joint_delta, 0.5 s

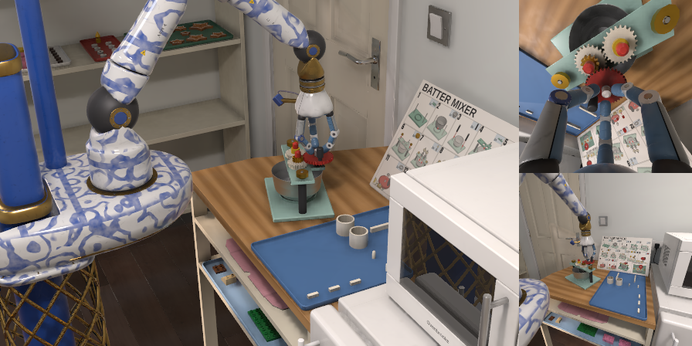R joints -3 29 -13 104 8 44 -26, 526 -62 957, 5 -2 -100, 98 21 5, 21, tips 0 -18 147, 16 9 146, -17 9 147. Torso joints 564. Base. Camera -266 -1564 1753, 35 82 -45, 91 -41 -4

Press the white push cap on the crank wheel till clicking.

R510507505465506554494499t500500500i500500500m500500500 B500500500
